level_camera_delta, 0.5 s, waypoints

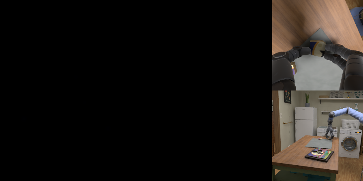R 130 373 362, -2 100 1, -100 -2 9, 39, tips 0 -31 159, 15 30 160, -15 30 160. Base. Camera 403, 0 39 92, 100 0 0

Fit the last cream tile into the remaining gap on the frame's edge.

R460468578500492500485t500503499i500497499m500498499 B500500500
